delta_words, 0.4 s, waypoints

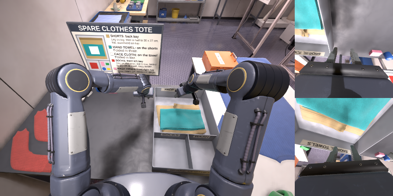R 203 613 564, -18 88 43, -91 2 -42, 41. L -20 613 545, 2 91 42, -100 0 5, 42. Base. Head 0 49. Camera 784, 0 75 66, 100 0 0

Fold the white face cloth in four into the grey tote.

R right 0 L right 0 B503511505 E500499
